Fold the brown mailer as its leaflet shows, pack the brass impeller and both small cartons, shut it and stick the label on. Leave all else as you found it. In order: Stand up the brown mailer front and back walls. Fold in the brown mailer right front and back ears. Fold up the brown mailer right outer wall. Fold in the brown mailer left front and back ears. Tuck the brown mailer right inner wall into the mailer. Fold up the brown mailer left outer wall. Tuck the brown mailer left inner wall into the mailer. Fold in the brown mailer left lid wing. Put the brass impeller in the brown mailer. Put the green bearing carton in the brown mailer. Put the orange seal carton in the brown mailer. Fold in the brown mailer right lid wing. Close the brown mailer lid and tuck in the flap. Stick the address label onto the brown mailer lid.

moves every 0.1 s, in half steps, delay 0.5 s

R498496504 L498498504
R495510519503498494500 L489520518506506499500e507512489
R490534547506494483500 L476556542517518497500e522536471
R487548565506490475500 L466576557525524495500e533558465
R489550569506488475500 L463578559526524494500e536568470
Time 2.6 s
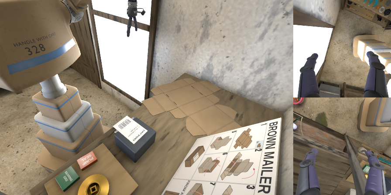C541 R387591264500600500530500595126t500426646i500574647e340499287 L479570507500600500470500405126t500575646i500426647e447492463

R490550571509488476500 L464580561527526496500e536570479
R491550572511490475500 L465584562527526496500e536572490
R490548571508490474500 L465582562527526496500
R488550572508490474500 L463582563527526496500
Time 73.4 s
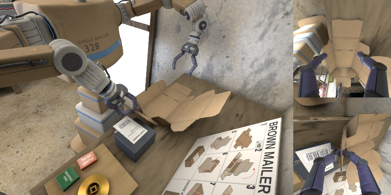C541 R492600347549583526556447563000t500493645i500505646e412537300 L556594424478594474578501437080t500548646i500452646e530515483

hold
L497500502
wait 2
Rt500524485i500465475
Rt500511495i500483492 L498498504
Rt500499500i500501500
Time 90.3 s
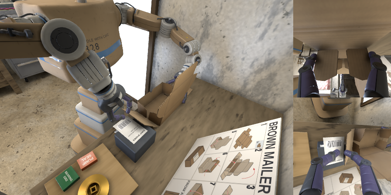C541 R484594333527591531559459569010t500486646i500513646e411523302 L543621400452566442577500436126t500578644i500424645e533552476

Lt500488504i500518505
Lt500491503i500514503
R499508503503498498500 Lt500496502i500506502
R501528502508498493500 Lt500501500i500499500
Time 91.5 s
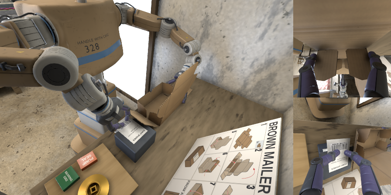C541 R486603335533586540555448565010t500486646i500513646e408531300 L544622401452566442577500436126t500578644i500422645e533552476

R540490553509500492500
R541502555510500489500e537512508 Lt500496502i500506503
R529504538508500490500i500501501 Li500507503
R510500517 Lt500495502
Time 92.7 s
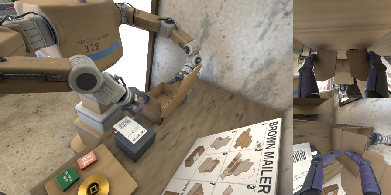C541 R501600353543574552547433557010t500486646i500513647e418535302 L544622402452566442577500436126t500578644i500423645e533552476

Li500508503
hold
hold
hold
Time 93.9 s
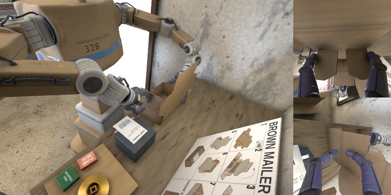C541 R506602358545571554546430555022t500480646i500519646e422538303 L545622402452566442577500436126t500576645i500424646e533552476

R502520508i500500502 Lt500494503
R500520504i500498502 Lt500493503
R499518503496500505500i500497501
R499516503491500508500i500495500
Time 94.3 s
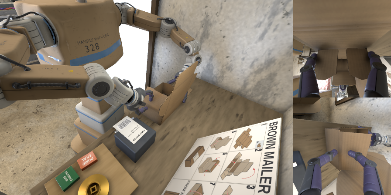C541 R508605361545571555545429554027t500479646i500524645e425540304 L545622402452566442577500436126t500577645i500425646e533552476

R501510506483500515500i500494500 Lt500492503
R502508508477500520500t500501500i500495499
R502510508474500522500t500506498i500489496
R502514508474500522500i500491497
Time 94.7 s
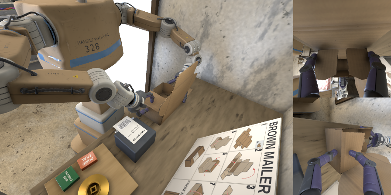C541 R509609362545571554546430555030t500479646i500526648e427542305 L545622402452566442577500436126t500577645i500425646e533552476

R502518508474500522500e565466552 Li500508502
R502522508474500522500i500494499
R502524508474500522500
R502524508474500522500t500504499i500493498
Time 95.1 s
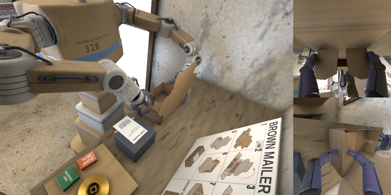C541 R509612363533585541554447566023t500481645i500521646e436537310 L545622402452566442577500436126t500576645i500425646e533552476

R502524508473500521500t500505499i500492498
R502522508476500519500t500506498i500492498
R500514504485500511500t500508498i500491498
Ri500490497 Li500508503
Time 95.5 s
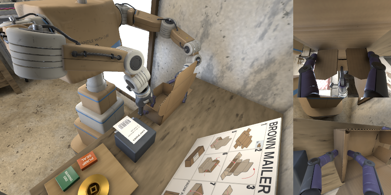C541 R510616363520594526560467573021t500482645i500520646e449530322 L545622402452566442577500436126t500576645i500425645e534553477

R496504500498500501500
Ri500491498 Lt500492503
Rt500507498i500492498
hold
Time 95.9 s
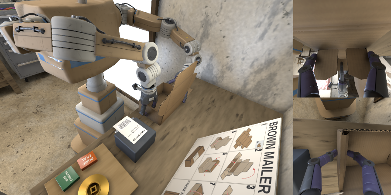C541 R510620364508599510563487576021t500482645i500519645e459529335 L545622402452566442577500436126t500576645i500425645e534553477

Rt500511496i500487496
R495504499502500499500t500514494i500482494 Li500509504
R493504495502500496500t500515494i500481493
R489504493502500496500t500516494i500479493
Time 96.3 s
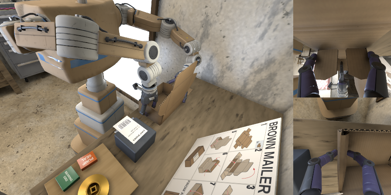C541 R510620364508599510563488577020t500482645i500519645e459529335 L545622402452566442577500436126t500576645i500425645e534553477

R488504491503502498500i500478492
R492504493507502496500t500515494i500476491
R493504495509500495500i500474489
R493504495508500493500t500515493i500473488
R493504495506500494500t500516493i500472488
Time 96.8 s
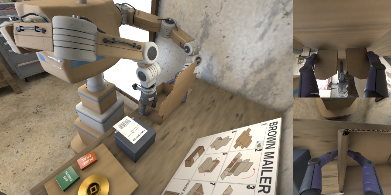C541 R510620363510599511563485576018t500484644i500519645e457529333 L545622402452566442577500436126t500575646i500424646e534553477

R493502495507500496500t500516492i500470486
R493502495509500495500
R494504497508500493500t500517492i500468485
R494502497508500493500t500517492i500466484 Lt500494502i500510503
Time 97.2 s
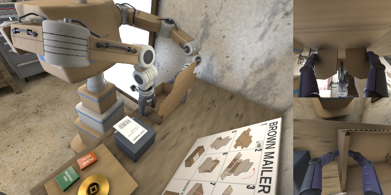C541 R509620363514598517562478575018t500485644i500520646e454531328 L545622402452566442577500436126t500575646i500424646e534553477

Rt500518492i500465483
Rt500518491i500464481
Rt500518491i500462480
Rt500519491i500461479
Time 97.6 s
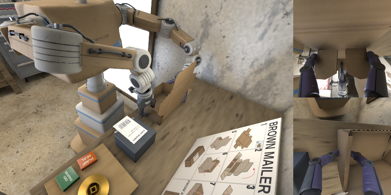C541 R509620363518596522561472574017t500487643i500520646e451532323 L545622402452566442577500436126t500575646i500424646e534553477

Rt500520490i500460478
R496502498502500499500i500460477
R496502498503500498500t500521489i500459476
Rt500522488 Li500510503
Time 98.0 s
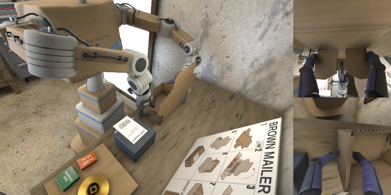C541 R509620362520595524561469573017t500487643i500521646e450533322 L545622402452566442577500436126t500575646i500425646e534553477

R496500500503500498500t500524487i500464478
R497498502502500496500t500523487i500469481
R497498502502500496500
R498498501503500498500
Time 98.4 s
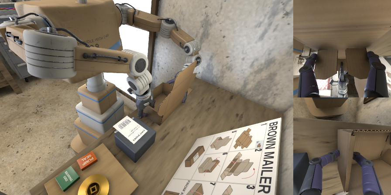C541 R509620362520595525560468573009t500488643i500514644e449533321 L545622402452566442577500436126t500575646i500425646e534553477

R498498501503500498500t500522488i500467480
hold
hold
hold
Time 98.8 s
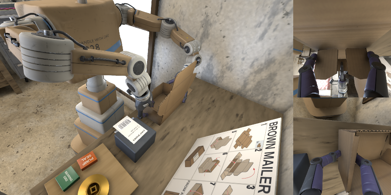C541 R509621362522594526560466572003t500491642i500511643e448534320 L545622402452566442577500436126t500575645i500425646e534553477

hold
hold
Rt500519490i500469482 Lt500493503i500509504
Rt500515493i500475487
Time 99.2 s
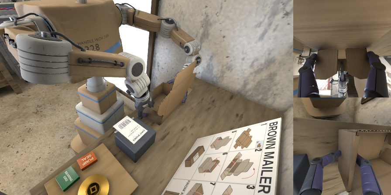C541 R509621362522594527560465572003t500491642i500511644e447534319 L545622402452566442577500436126t500576645i500425646e534553477

R499500503498500501500t500512495i500479490
R500502504487500510500t500511496i500482492
R501506506478500518500t500509496i500484493
R501508506474500522500t500508497i500486494 Lt500494502i500510503
R503510505474500522500t500507497i500487494
R500508504485500514500i500488495 Lt500495502
R499506503t500507498i500489496
R498506501498500501500t500507498i500491497
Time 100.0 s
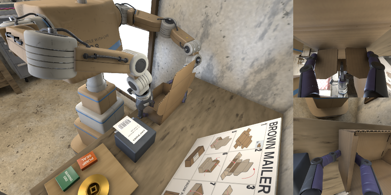C541 R509621362516597519562475575004t500491643i500511644e453532325 L545622402452566442577500436126t500575646i500425646e534553477

Li500508503
Rt500508497 Lt500495501
Lt500501498i500503500
Lt500505495i500497497
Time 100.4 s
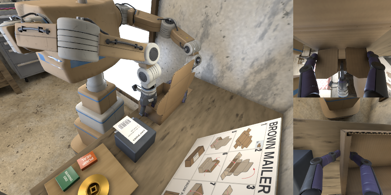C541 R509622362505600508564491577004t500490643i500510644e459530336 L545622402452566442577500436126t500575646i500426646e534553477

Lt500506496i500495496
Li500493496
Lt500505499i500493497
Lt500504499i500495498
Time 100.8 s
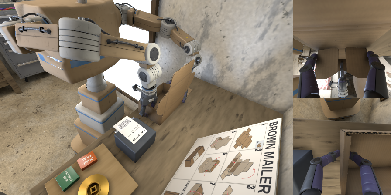C541 R509622362505600507564491577004t500489643i500510644e460531336 L545622402452566442577500436126t500575645i500425646e534553477

Ri500492497 Li500497499
hold
hold
hold
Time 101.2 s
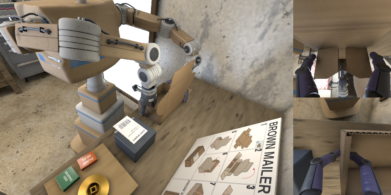C541 R509622362505600507564491577004t500490643i500510644e460531336 L545622402452566442577500436126t500582641i500419642e534553476

R496502500 L498496504
R490500494 L504488511
R486500487 L512478521502500499500
R481498483t500508497i500488496 L516474523
R481498483e492496486 L511478519501500497500
R487498486e495496491 L504484511
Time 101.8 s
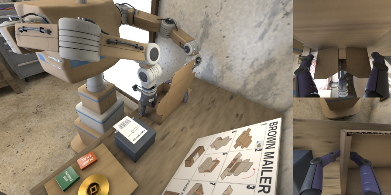C541 R509622362505600507564491577004t500490643i500511644e460531336 L545622402452566442577500436126t500585640i500417641e534553477

Rt500508497i500487496e501498502 L498494504502500499500
L497498502
hold
R496498500498502501500t500506498i500490497 Lt500490505i500507504
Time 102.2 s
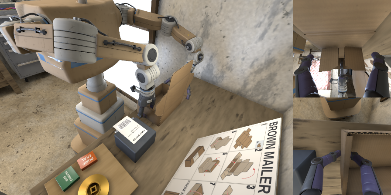C541 R506622360505600507564491577004t500491643i500512645e457530332 L549618407452566442577500436126t500585640i500417641e534549479

R499492505493500504500t500502499i500497499 L494496501t500485506i500512506
R502486508489498509500t500499500i500501500 Li500512505
R504488511485500506500t500497500i500504500 L495496503i500511503
R504494511485500502500t500494500i500506500 L495496503i500512501
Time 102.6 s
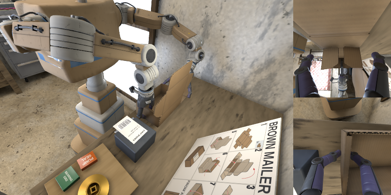C541 R506622359505600507563491577004t500491644i500512645e457529332 L549617407453567443577500436126t500585640i500417641e534548478

R502496511487500501500t500478500i500520500 L493494504t500499500i500513500
R501498509485500502500t500474501i500523501 Lt500496500i500512500
R502498508485502502500 Lt500490500i500511500
R502500508487502501500 L494496501t500490500i500512500
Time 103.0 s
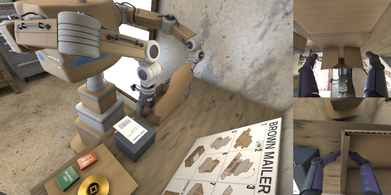C541 R507620360501600500564500577008t500489644i500514646e461527339 L549617407452567443577500436125t500570646i500429646e534548479

R502502508489500502500 Lt500491499i500512500
R500506504493500500500 Lt500493500i500510500
R497512502496500500500 Lt500493500i500505500
R496516500 Lt500492500i500503500
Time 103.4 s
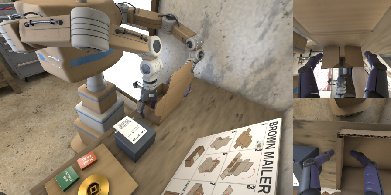C541 R508620362500599489564509576053t500464645i500534646e464527348 L549617408453567443577500436105t500565647i500443647e535548480

R497516499 Lt500491500
R496518498 Lt500500499i500502500
R494516497 Lt500494500i500516498
R493514495i500504503 Lt500497500i500501500
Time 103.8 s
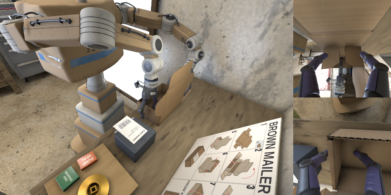C541 R509622363499599483564514576060t500462645i500538646e466529353 L549617408453567443577500436082t500554646i500455647e535548480

R493514495i500505504 Li500498500
Ri500506504 Lt500498500
Ri500507504
Ri500508504
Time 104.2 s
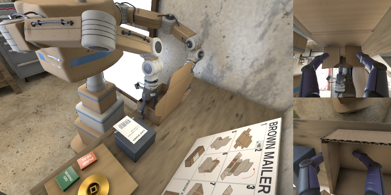C541 R509623364500599484564512576057t500461645i500535644e466530353 L549617408453567443577500436073t500549646i500459646e535548479

L496496498
Ri500509505
Ri500510505
L497498499
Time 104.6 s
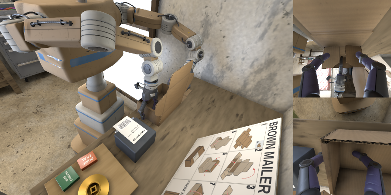C541 R509623364500599484564512576056t500461645i500535645e466530352 L549617408453567443577500436069t500544646i500458646e535548479

Ri500512504
hold
Ri500513503 L496496498
Ri500514503 L495496496
Ri500515503 L488498488
